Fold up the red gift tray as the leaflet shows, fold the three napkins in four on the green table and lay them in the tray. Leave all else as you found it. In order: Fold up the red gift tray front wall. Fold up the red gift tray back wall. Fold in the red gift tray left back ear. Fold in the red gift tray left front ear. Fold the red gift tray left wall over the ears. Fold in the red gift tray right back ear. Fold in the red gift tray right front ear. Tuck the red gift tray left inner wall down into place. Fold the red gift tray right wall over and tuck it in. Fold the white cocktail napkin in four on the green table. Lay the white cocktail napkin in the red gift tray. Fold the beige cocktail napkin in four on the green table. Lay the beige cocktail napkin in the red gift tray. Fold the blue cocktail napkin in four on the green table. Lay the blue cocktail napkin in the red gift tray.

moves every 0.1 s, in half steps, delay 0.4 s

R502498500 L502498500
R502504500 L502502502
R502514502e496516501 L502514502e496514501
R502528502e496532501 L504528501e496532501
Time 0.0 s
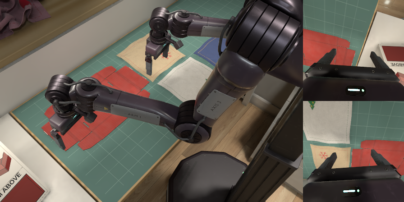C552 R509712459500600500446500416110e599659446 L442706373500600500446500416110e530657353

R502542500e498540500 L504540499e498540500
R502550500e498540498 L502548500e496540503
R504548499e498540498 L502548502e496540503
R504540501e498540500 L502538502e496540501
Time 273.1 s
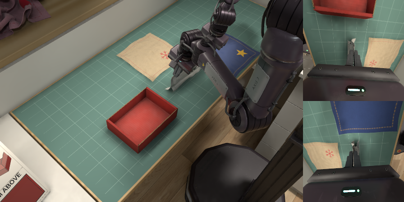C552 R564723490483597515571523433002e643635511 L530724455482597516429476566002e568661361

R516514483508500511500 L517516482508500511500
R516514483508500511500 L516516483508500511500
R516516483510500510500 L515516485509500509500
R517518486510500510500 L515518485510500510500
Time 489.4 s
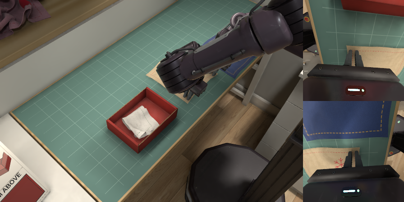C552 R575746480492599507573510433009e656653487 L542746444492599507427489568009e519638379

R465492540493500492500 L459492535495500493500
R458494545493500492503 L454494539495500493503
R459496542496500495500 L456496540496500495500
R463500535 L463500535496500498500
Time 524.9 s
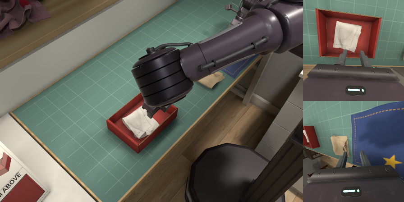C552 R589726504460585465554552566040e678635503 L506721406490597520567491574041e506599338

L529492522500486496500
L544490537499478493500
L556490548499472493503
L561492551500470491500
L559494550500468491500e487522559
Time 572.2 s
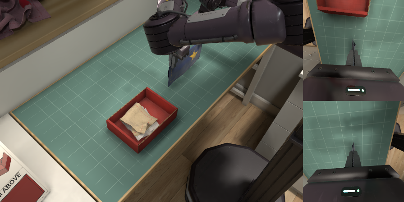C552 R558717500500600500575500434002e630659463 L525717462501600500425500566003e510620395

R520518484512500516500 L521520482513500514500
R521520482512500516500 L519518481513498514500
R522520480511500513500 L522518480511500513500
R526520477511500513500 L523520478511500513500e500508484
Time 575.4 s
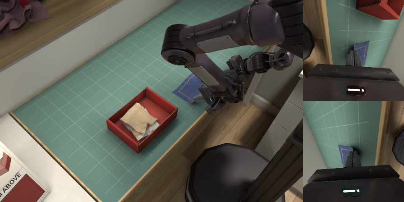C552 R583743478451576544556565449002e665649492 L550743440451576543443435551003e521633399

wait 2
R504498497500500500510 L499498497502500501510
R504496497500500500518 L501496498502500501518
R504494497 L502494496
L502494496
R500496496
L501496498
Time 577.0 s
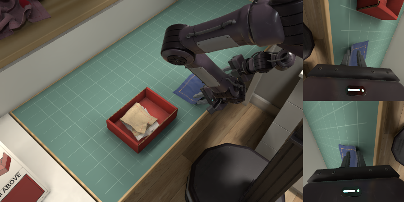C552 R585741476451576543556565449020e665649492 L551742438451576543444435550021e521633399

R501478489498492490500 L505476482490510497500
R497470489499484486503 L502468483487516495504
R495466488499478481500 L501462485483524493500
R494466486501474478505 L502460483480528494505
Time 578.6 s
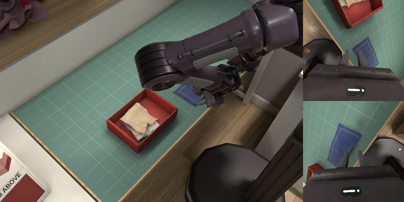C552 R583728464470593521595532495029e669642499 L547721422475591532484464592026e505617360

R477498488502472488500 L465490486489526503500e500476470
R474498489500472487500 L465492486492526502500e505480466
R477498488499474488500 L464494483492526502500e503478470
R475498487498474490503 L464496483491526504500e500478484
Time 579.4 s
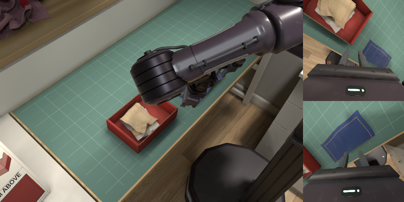C552 R572727459481598511593514534032e662653486 L531717416483595526525478594030e505605345

R460510476498474490500 L455504478494528503500
R458512473498474490500 L452506479494526503500
R453516473498472490500 L451508481492526502500
R452518474498474492500 L451508481492526502504
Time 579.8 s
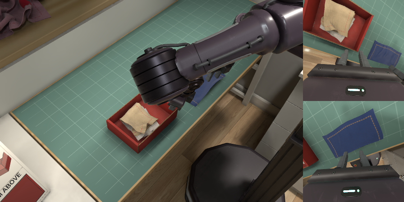C552 R565728455488599508584506553037e651658478 L521717412486596524545485588037e505601341

R462514477498480495500 L461508484495522502500
R475510484500484496500 L474506489496516503500
R489504492 L488502493
hold
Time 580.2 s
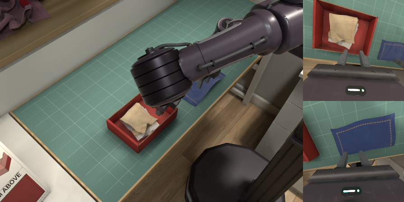C552 R555731450494600505573501568037e640659473 L511719408489597521560490579040e505599339

L504498500500500500500
hold
hold
L500498500
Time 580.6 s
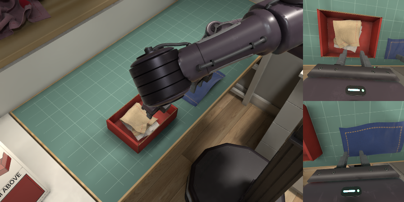C552 R550733447497600504567499575037e630657471 L505721405490597520568492573041e505598338

L501498503
L501496503
hold
hold
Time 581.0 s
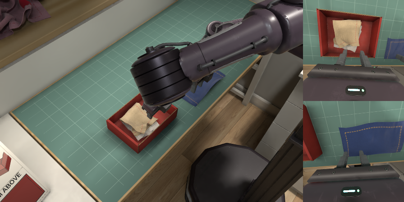C552 R550733447496600504567500574037e630657471 L506721405490597520568492573041e505598339

hold
R494502494
R486508488501498498500
R477512483502498496500
R476518481500500496500
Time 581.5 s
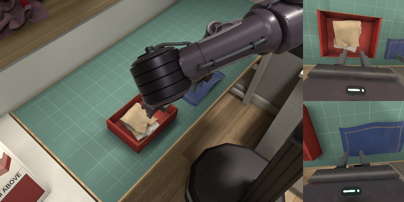C552 R550733447496600504567500574037e630657471 L505720406490597520568492573041e505598339

R481522485500500496500
R490524490
R497528496
R503532499
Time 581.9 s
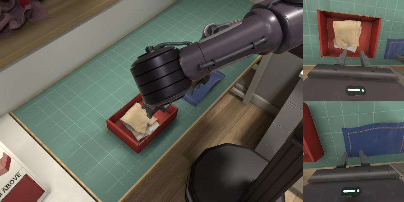C552 R547735445498600505566498575037e625656470 L505720406490597520568492573041e505598339

R503526499
R503520499
hold
R502502501
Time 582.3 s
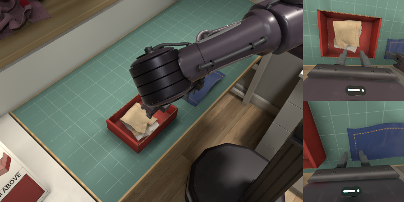C552 R544742442500600505566496575037e618654468 L505720406490597520568492573041e505598339

hold
hold
hold
hold
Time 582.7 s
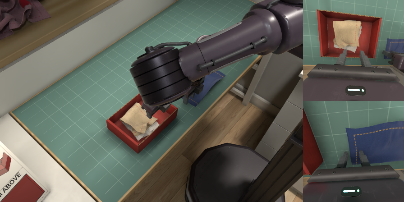C552 R544746442500600505566497575037e617653468 L505720406490597520568492573041e505598339

R503500499
R503506499
R502508501
R504510502
hold
R504508502
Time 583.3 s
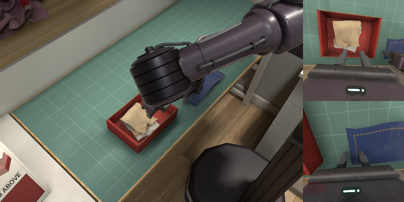C552 R544746442500600505566497575037e617653468 L505720406490597520568492573041e505598339

R504508502503500499496
R505506503
R508506506500500500492
R510506507501502498500
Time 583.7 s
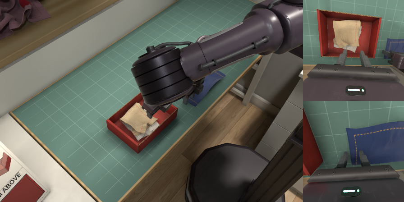C552 R544747442500600504566497575037e616653468 L506720406490597520568492573041e505598339

R511506508504502497490
R510506507
R510506507503500499493
R511508508504500497500
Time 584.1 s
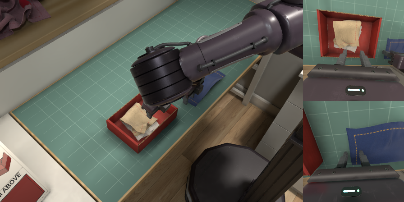C552 R544747442500600504566497575034e616653468 L505720406490597520568492573041e505598339

R511508508504500497494
R513508509504500497500
R512508511505500496493
R514508512505500496500
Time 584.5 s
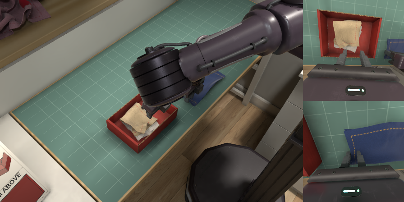C552 R544747443501600506566495575020e617653468 L505720406490597520568492573041e505598339

R514508512505500496495
R514508512
R514508512504500497494
R514508512504500497494
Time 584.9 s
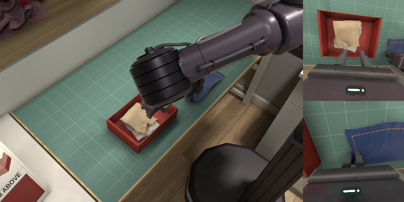C552 R545747443503600508566493575013e616653467 L505720406490597520568492573041e505598339

R513506509503500499495
R511506508501500498495
R510508507501500498495
R509508505
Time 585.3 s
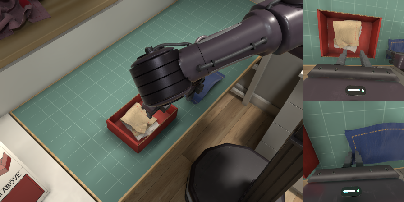C552 R545747444504600509566491575010e616653467 L505720406490597520568492573041e505598339

hold
R509506505
hold
hold
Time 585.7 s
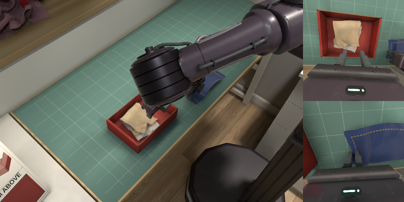C552 R546746445504600509566491575010e616653468 L505720406490597520568492573041e505598339

R507504504500502500510
R507500504500502500517
R507494504497502501500
R508488502496500503531
R506488501496500503500
R502486501495500504527
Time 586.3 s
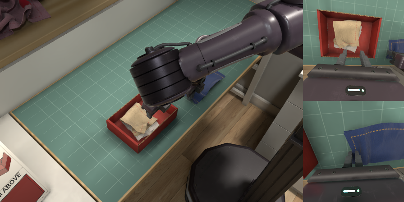C552 R546746445503600509566491574006e617653468 L505720406490597520568492573041e505598339

R505490503
R506494501498500504506
R504496502
hold
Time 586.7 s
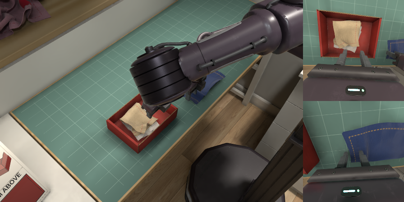C552 R546744445502600507567494574043e619654469 L505720406490597520568492573041e505598339

hold
hold
hold
R504502500
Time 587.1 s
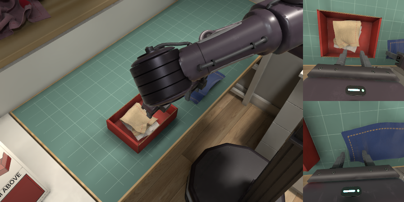C552 R547743445500600505567496574054e621655471 L505720406490597520568492573041e505598339

R504508500
R504514502
R502516501
R504516502
R504510502
R504504500
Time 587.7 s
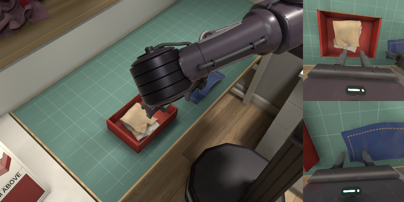C552 R547744446500600505567496574054e621655471 L505720406490597520568492573041e505598339

hold
R504504500500500500500
hold
hold
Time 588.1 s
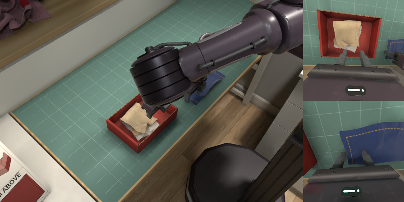C552 R547747446500600505567496574054e620654471 L505720406490597520568492573041e505598339

R504504500
R504506500
hold
R504506500501500498495
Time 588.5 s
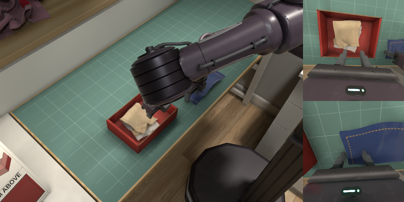C552 R547747446499600504567497574054e620654471 L505720406490597520568492573041e505598339

R505506503
R507506504501500498490
R510504507
R511506508503500499492
R513506509
R513506509503500499494
R513506509
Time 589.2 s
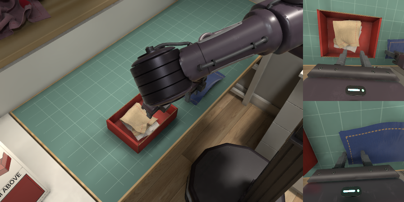C552 R547747446500600504567497575045e620654471 L505720406490597520568492573041e505598339

R511506506502500496496
R512506507
R511506508503500499493
R513506509504502497500
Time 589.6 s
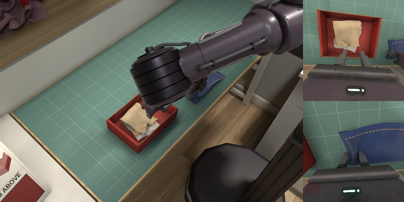C552 R548747447500600505567497575032e621654472 L505720406490597520568492573041e505598339

R513506509504502497497
R513506509504500497500
R513508509504500497494
R513508509505500496500
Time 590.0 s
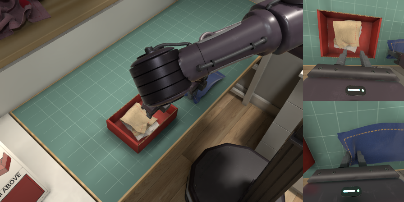C552 R548747448500600505567496574021e621654472 L505720406490597520568492573041e505598339

R513506509505500496496
R515506510505500496500
R515508510505500496496
R515508510506500494500
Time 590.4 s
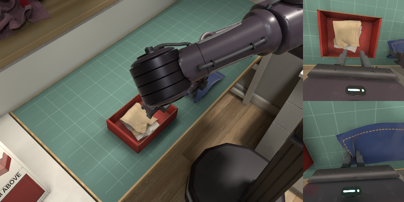C552 R549747448501600507567494574015e621654472 L505720406490597520568492573041e505598339

R515506510
R516506513
R516506513504500497500
hold
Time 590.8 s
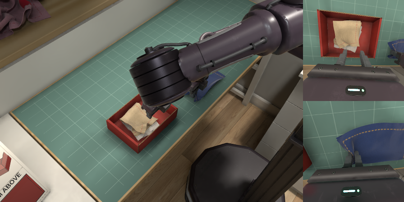C552 R549747449503600508567492574008e621654472 L505720406490597520568492573041e505598339

hold
hold
R511508508
hold
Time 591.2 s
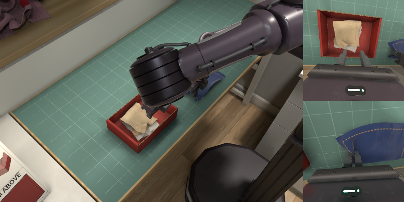C552 R550747450504600509567491574008e621654472 L505720406490597520568492573041e505598339

hold
hold
hold
R511506508
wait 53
R502498501500500500500
hold
R503500499500500500495
hold
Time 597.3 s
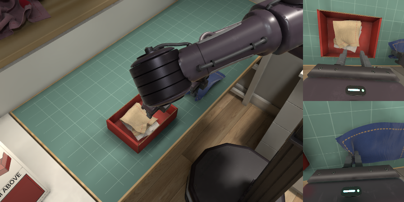C552 R550747450504599509567490574008e621654472 L505720406490597520568492573041e505598339

hold
R504500500500500500506
R507502504503500499510
R509506505503500499504
